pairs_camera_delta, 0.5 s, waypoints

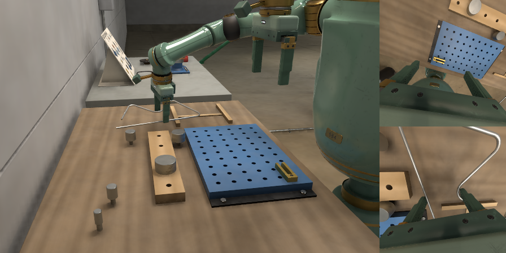R -101 -46 1132, -5 87 49, -39 -47 79, 82. L 175 -119 696, 0 92 38, -26 -37 89, 110. Base. Camera 436, 0 -92 -38

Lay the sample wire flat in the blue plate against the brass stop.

R: position x=+59 y=-12 z=-55 rotation rx=-1.0 ry=-14.5 rz=-7.1 grip=-10 | L: position x=+0 y=+0 z=+0 rotation rx=+0.0 ry=+0.0 rz=+0.1 | base forward=+0 left=+0 turn_left=+0.0
